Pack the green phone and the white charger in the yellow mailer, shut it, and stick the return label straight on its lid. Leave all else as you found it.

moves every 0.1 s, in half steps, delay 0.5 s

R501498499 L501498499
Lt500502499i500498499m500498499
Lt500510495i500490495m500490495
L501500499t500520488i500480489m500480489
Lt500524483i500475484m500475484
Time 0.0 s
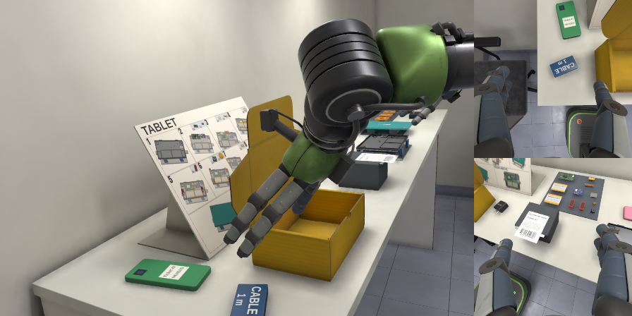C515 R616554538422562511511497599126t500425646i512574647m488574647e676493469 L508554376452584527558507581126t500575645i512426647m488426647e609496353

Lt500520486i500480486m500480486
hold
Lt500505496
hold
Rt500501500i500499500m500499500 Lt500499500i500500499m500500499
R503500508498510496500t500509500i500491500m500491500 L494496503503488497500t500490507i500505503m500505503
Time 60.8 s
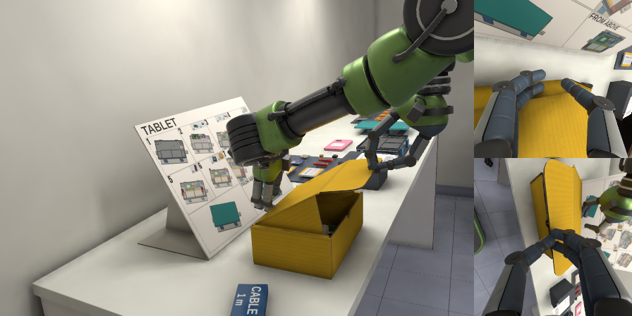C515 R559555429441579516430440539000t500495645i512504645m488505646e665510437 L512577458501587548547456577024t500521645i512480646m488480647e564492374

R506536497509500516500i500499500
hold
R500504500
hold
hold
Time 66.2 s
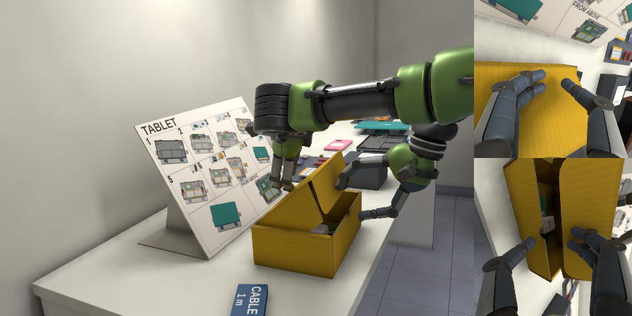C515 R550575434422557526449418527052t500464646i512535646m488530646e668510438 L523565453500587548544457579023t500521645i512480646m488482646e583504361

R517508489497500494500m500506501 L514522492m500495502
R529494484497500494500m500506501 L513524493
R545478475496500493500m500507501 L512524495m500494502
R558464468495500491500m500506501 L509524498m500493502
R565452465495500491500m500499500 L506520497m500492503
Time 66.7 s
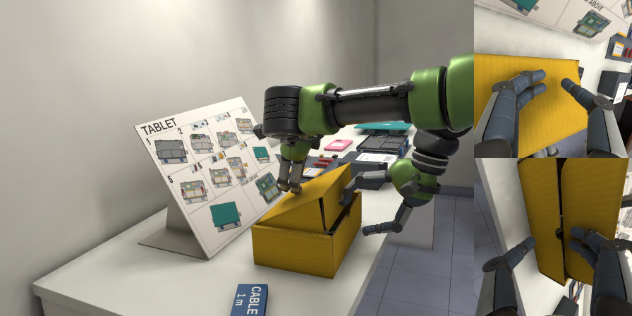C515 R552580433424559525447420528053t500464646i512535647m488532646e668510438 L525567451499587549544457579023t500521645i512480646m488483645e585505360

R561452469495500491500 L504520499
R548456475496500493500 L504518499m500492503
R529468484 L501514499m500492503
R514482492 Lm500492503
L501508499m500491503
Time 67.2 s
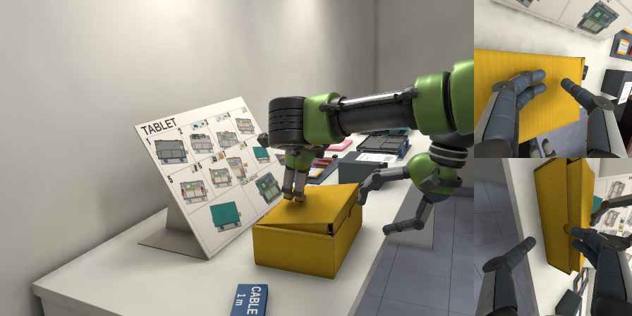C515 R562576428427565523443424531056t500464646i512535647m488538647e675510440 L527571451500587548544456579023t500521645i512480646m488482645e585505360

Lm500490503
Lm500489503
Lm500488503
Lm500487504
R503500506499500496500t500505500i500496500m500496500 L503502500
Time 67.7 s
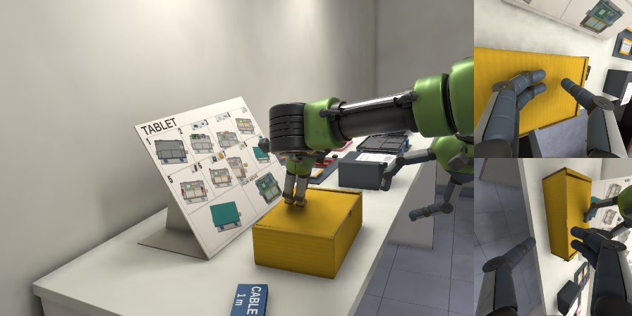C515 R569569424429567522440427532055t500464646i512535647m488536647e680509442 L527573451500587548544456579023t500521645i512480646m488483646e585505360

R511502533494498484500t500512500i500488500m500488500 L504484499m500486504
R523502566487498471500t500512500i500488500m500488500 L503462497500498503500m500486504
R536502595482500462500t500502500i500499500m500499500 L498446489498490510500m500488503
R542502611482502460500t500507498i500495499m500495499 L491442478496480517500m500500499
R549504618486504464500t500503500i500496500m500496500 L477458451497470514500m500508497
R551506621494504470500t500507498i500495499m500495499 L459476426499464501500m500510497
R553508620501506477500t500510497i500492498m500492498 L444490410504472478500
R550508620505508485500t500500501i500499500m500498500 L439496410509486459500
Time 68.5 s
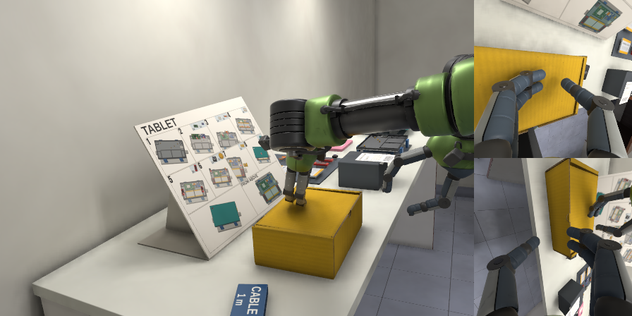C515 R571570432438576518432436535035t500474646i512525647m488526647e679509439 L527569450499588548543457579028t500521645i512480646m488471649e587506358

R550508620509510489500t500502500i500497500m500497500 L442498423510498455500
R551508621513510493500t500495502i500502501m500502501 L454498439510502464500
R554510621514508498500 L475496464507502478500
R554510621515506505500
R557512621516506512500 L502496496500500497500
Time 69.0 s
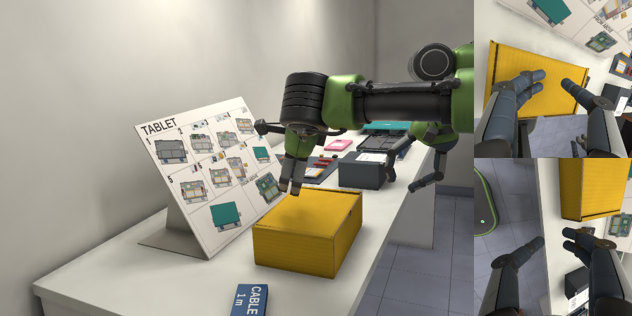C515 R583572458457590512420456541022t500482644i512520645m488521646e675510434 L519562437490588546525458587025t500521645i512480646m488479647e591508351

R557512621520506522500
R557512619523504534500
R555512616524502541500
R549510601524502541500
R542508581521502535500
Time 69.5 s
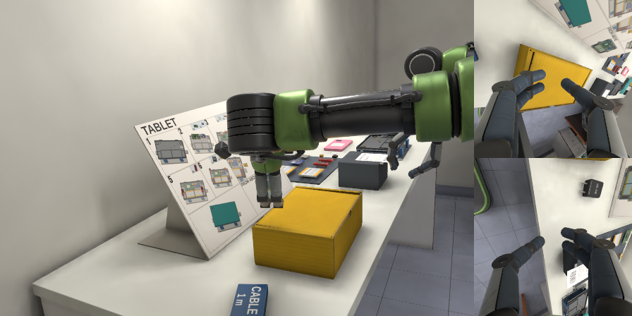C515 R594574486459589522422454543027t500478645i512521646m488521646e673510430 L512562427509585551516448584024t500521645i512480646m488479647e583506352

R526504549515502522500
R512500522508502512500
hold
hold
hold
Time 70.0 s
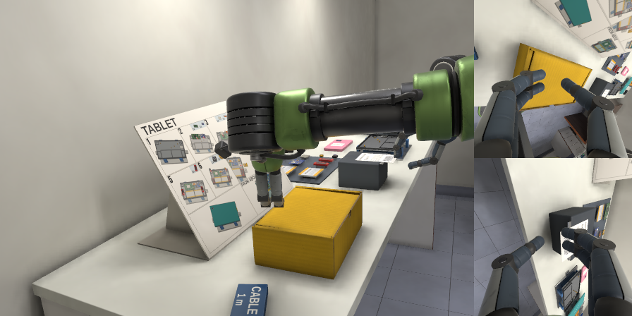C515 R606576513437569536440428535027t500478646i512521646m488522646e671509424 L512562427509586551515448584024t500521645i512480646m488479647e582506352

R493502510
R482504519500502500500
R473506524
R474508522500502500500
R474506519
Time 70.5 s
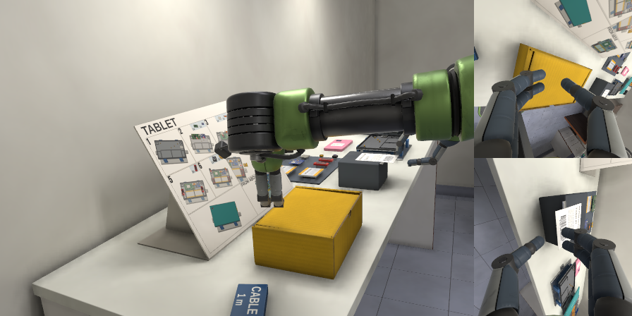C515 R607576516434564538445423533027t500478646i512521646m488522646e670509424 L512562427509586551515448584024t500521645i512480646m488479647e582506352

R477506513
R484502509
hold
R500498500
hold
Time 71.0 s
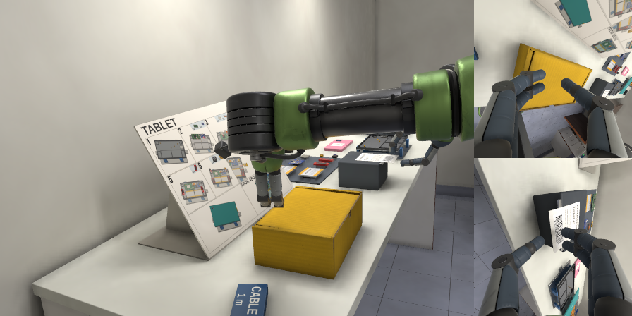C515 R602578520434564539445424533027t500478646i512521646m488522646e668510430 L512562427509586551515448584024t500521645i512480646m488479647e582506352

hold
Rt500505500i500496500m500496500
hold
Rt500505500i500496500m500496500
Rt500505500i500496500m500496500
Rt500505500i500496500m500496500
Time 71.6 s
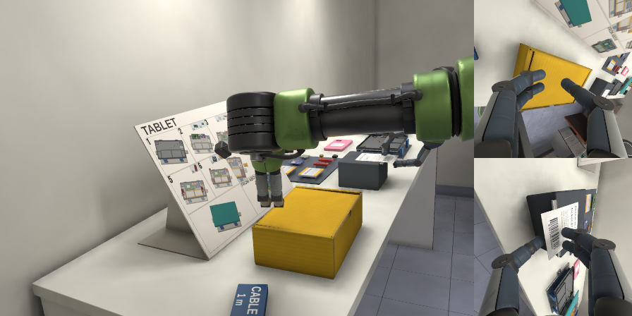C515 R599578521434564539445423533027t500478646i512521646m488522646e667510431 L512562427509586551515448584024t500521645i512480646m488479647e583506352

Rt500505500i500496500m500496500
Rt500505500i500496500m500496500
Rt500505500i500496500m500496500
Rt500505500i500496500m500496500
Rt500505500i500496500m500495500
Rt500505500i500495500m500495500
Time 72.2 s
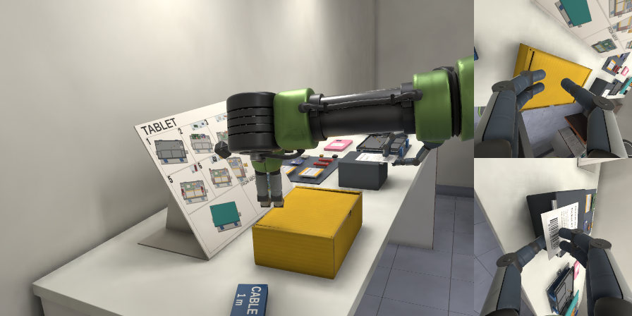C515 R599578521434564539445423533012t500486646i512515646m488515646e667510431 L512562427509586551515448584024t500521645i512480646m488479647e582506352

Rt500502498i500499499m500499499
Rt500506497i500495498m500496498
Rt500509494i500493496m500493496
R507490496t500509495i500492496m500492496
R516474491t500509496i500491497m500492497
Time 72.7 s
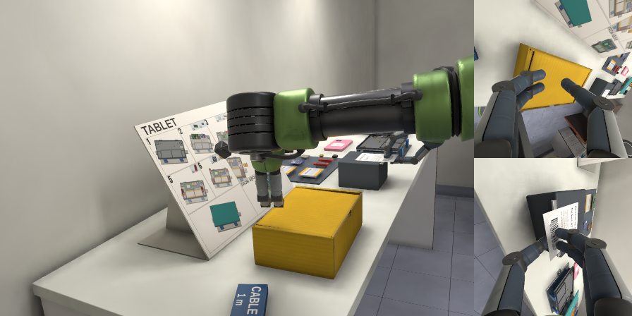C515 R599578521434564539445423533003t500491646i512511647m488511647e667510431 L512562427509586551515448584024t500521645i512480646m488479647e582506352

R532452482t500507497m500492497
R542428475
R534416463t500503499
R509418448494498500500
R473436432493496501500 L501500499
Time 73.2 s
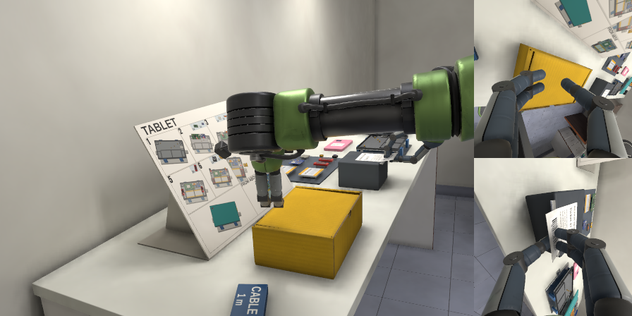C515 R600577521434564539445423533000t500496643i512509646m488510646e668510431 L511562427509586551515448584024t500521645i512480646m488479647e582506352

R437462425t500505498
R414484419499496501500
R406494418
R404498417501498504500
R405500414503498506500
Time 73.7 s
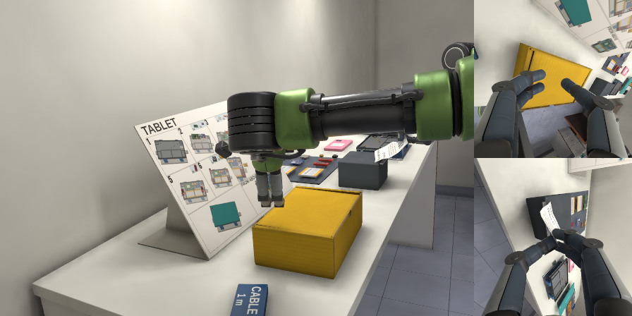C515 R605562513434565538445424534000t500497643i512507645m488507645e673509422 L512562427509586551515448584024t500521645i512480646m488479647e582506352

R406498412504496504500
R409496410504496504500
R410492408504496504500
R413492406505498506500
R414490403505498506500t500504499i500494497m500494498
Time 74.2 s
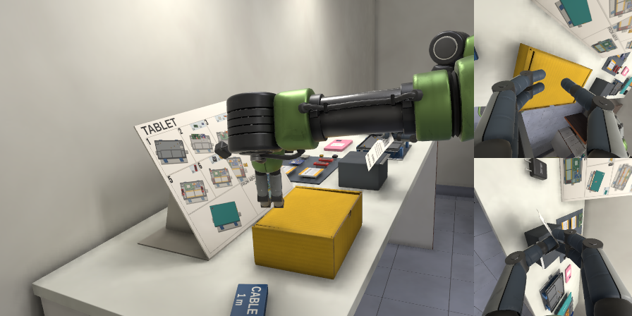C515 R585558495433565536445424534000t500497643i512507645m488507645e679509425 L512562427509586551515448584024t500521645i512480646m488479647e583506352

R416490403503498506500
R416490403503496506500
R416492403
R415492404503496503500
R415494407
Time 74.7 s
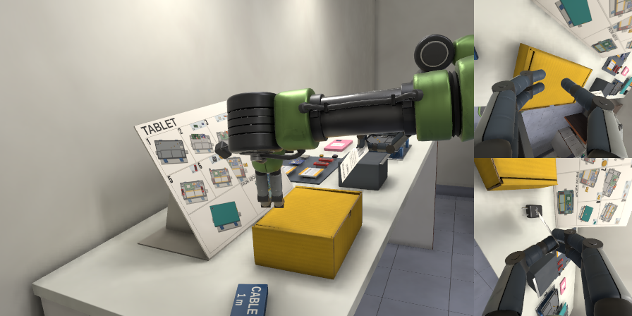C515 R565557475431561538447421530000t500497643i512507645m488507645e676510434 L512562427509586551515448584024t500521645i512480646m488479647e583506352

R421496417t500503499m500495498
R434498431t500502500i500496499m500497499
R454498453
R477498475i500496498
Rt500503499i500495498m500495498
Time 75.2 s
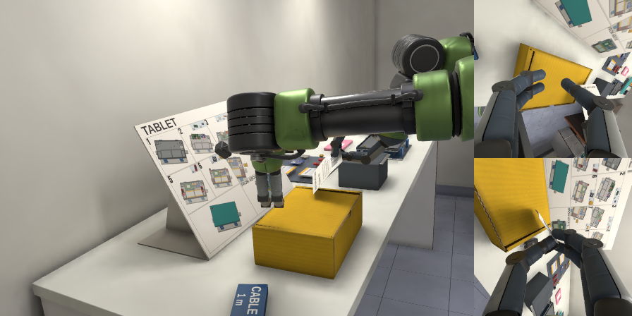C515 R545555453428558539449419527000t500497644i512507645m488507645e661510437 L512562427509586551515448584024t500521645i512480646m488479647e583506352

R503500500499500501500
hold
hold
hold
R503500500490510507500
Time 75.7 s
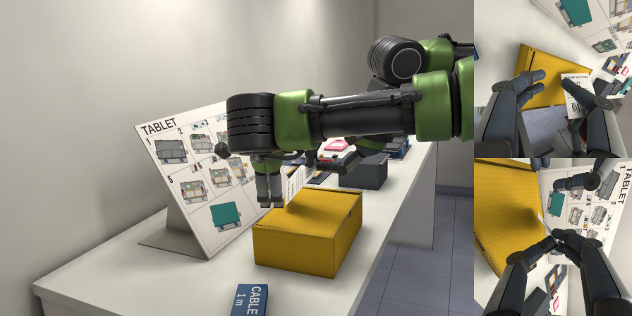C515 R533555441428558538449418526000t500497645i512506646m488507646e650509436 L512562427509586551515448584024t500521645i512480646m488479647e583506352

R503502500477520513500
R504504502470528517500
R503506503468530518500
R503506503468530518500
R501504501471526516500
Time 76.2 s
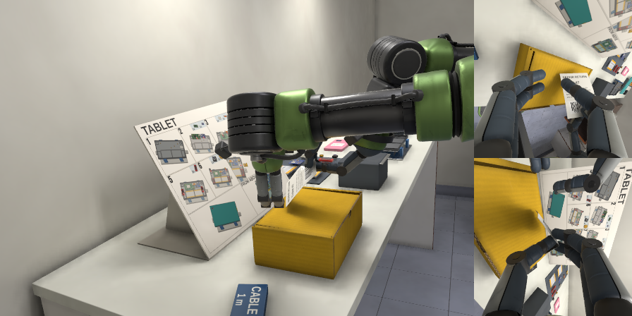C515 R533555441428558538449418527000t500497645i512506646m488507646e651510436 L512562427509586551515448584024t500521645i512480646m488480647e583506352

R503502500480518510500
R503500500491508505500
hold
hold
R503520494499504499500
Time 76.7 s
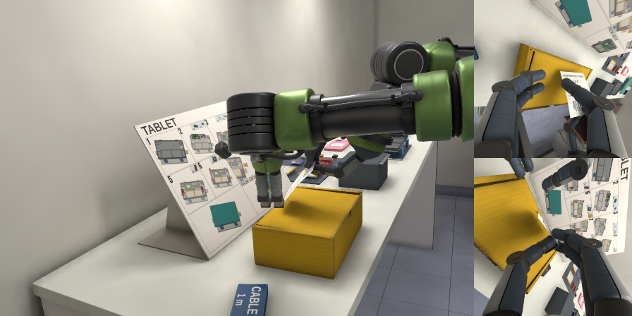C515 R533557442429557540468422555000t500497645i512506646m488507646e654510436 L512562427509586551515448584024t500521645i512480646m488480647e583506352

R503540492496510493500
R509550486491508484500
R515546486487504477500
R519542488483502472500
R519536491483500472500
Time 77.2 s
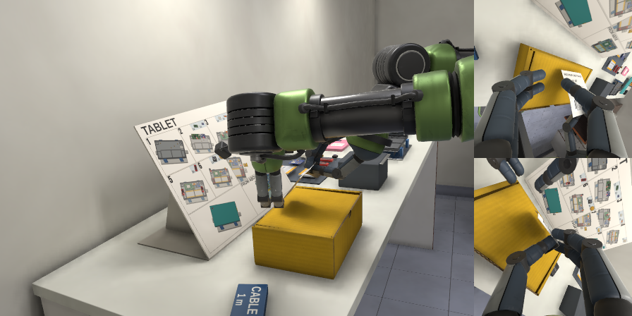C515 R533557442429558541474425561000t500497645i512506646m488507646e655510437 L512562427509586551515448584024t500521645i512480646m488480647e583506352

R513524493487500482500
hold
hold
hold
L516506529
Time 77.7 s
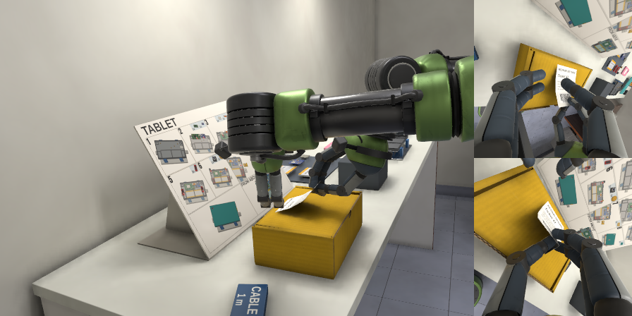C515 R536569439442572537466437569000t500497645i512506646m488507646e649509436 L512562427509586551515448584024t500521645i512480646m488479647e583506352

L533514559
L547522590500502500500
R503498500 L552526598
L546534588
L537540567
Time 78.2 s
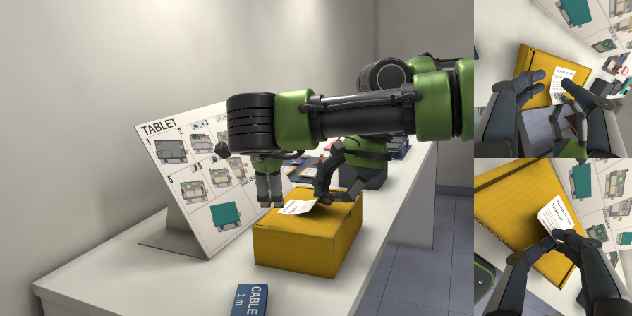C515 R537570439444575535463440571000t500497645i512506646m488507646e648509436 L512562427509586551515448584024t500521645i512480646m488479647e583506352

Ri500494497 L523538536
L511532515
L504520502
hold
Li500497501
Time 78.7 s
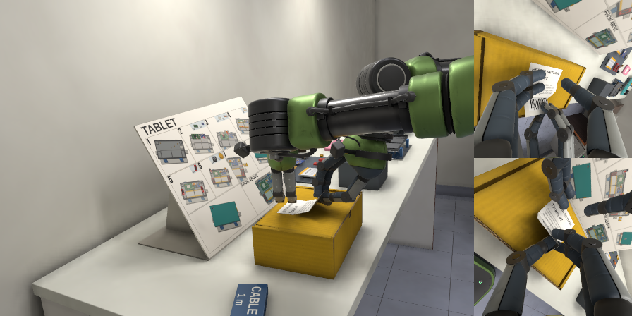C515 R537570439444575535463440571000t500497645i512506646m488507645e648509436 L521568446510586550516449584024t500521645i512480646m488480647e583505359

Li500496502m500496502
Li500495502m500495502
Rt500499500i500504500m500504500
Rt500499500 Li500494503m500494503
Rt500500501 Lm500493503
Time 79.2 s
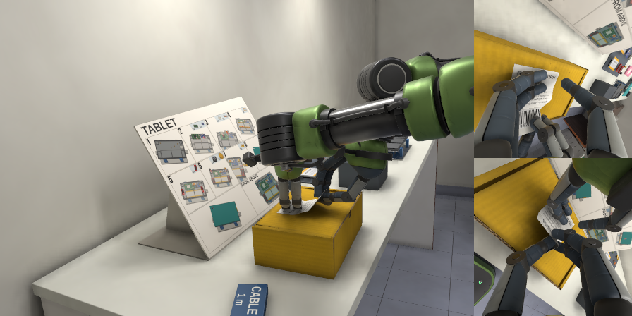C515 R537570438444575535463440571000t500497645i512506646m488506645e648509436 L523573449509586551516448584021t500521645i512483645m488483645e582504360

Rt500500501i500504499m500504499 Li500493503
Rm500504499 Lm500493503
Rt500500499i500504499 Li500492502m500492502
Ri500505500m500505500
Ri500506501m500506501 Li500491502m500491502
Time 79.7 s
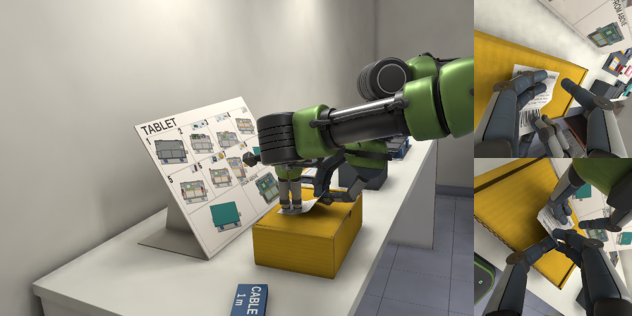C515 R537570438444575535463440571000t500496644i512509645m488509645e647509436 L523573449509586551516448584021t500521645i512483646m488483646e582504360

Ri500506501m500506501
L504508499i500491503m500491503
Li500491503m500491503
Lm500490503
Li500490503
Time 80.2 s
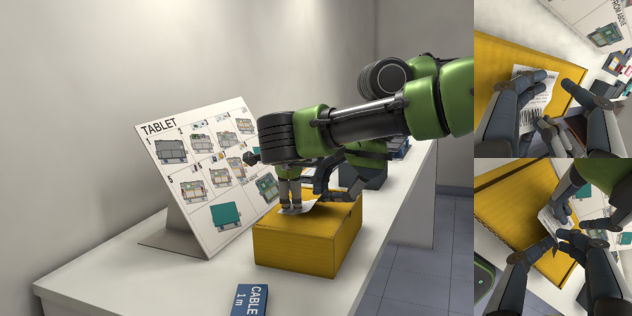C515 R537570438444575535463440571001t500496645i512514645m488515645e647509436 L523573449509586551516448584022t500521645i512482646m488482646e582504360

hold
hold
Lm500490502
hold
R501502501 Li500490502
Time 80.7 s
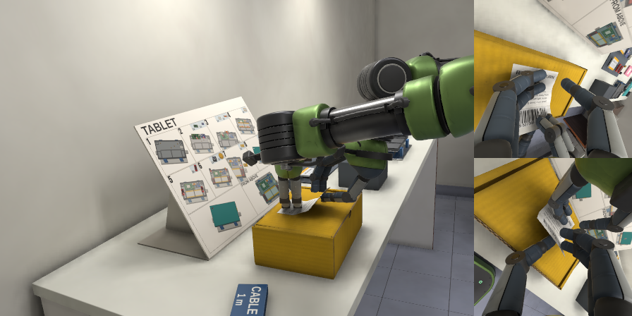C515 R537570438444575535463440571006t500496644i512519645m488519645e647509436 L523572449509586551516448584023t500521645i512481646m488481647e582504360

Lm500489502
Li500489502
hold
R500498500t500501500
hold
R500500500t500481501i500500501m500500501 Li500489503
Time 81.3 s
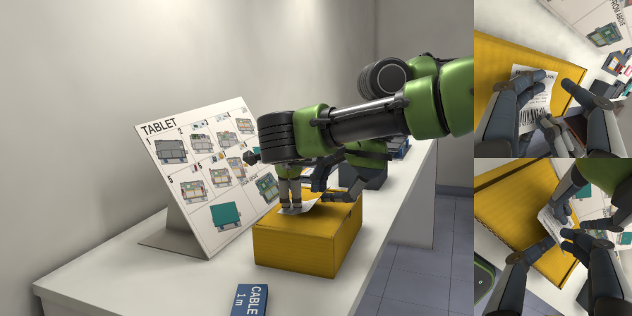C515 R537571439444575535463440571006t500496644i512519645m488519645e647509436 L523572449509586551516448584023t500521645i512481646m488481646e582504360

Rt500478500 L503514497
R503502500t500476500 Lm500489503
R501500499t500483500 Lm500491503
R504504499t500498500
R504504502t500506500 Lm500492503
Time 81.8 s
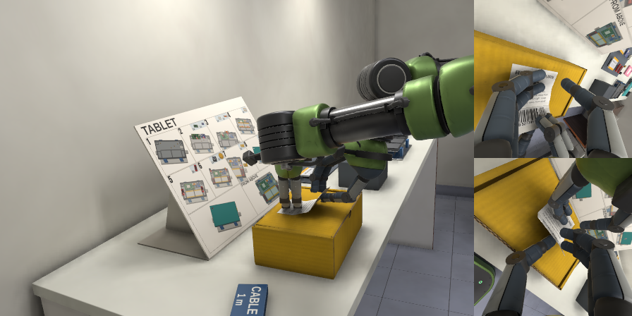C515 R537571439445575535463440571008t500494645i512519646m488520646e647509436 L523572449509586551516448584024t500521645i512480646m488480646e582504360

R506504503
R506504503t500505500 Li500488503
R506504503
R504504502
R504504502 Li500487503
